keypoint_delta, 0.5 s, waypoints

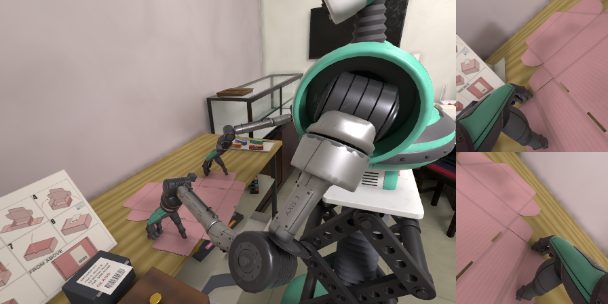R -114 543 962, 11 99 -1, -95 10 31, 91, tips 15 -5 125, 21 99 125, 4 103 125, -12 100 122, -28 98 106. L -251 543 580, 10 99 -7, 92 -12 -37, 89, tips 15 5 124, 21 -99 125, 4 -99 125, -12 -99 122, -28 -98 106. Base. Camera 563, -4 41 91, 99 10 0

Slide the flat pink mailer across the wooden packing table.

R587501507492500485510501506t500500499i500500500m500494501r500501500l500501500 L542500525489501488508500508t500500500i500501500m500501501r500500500l500499500 B500500500
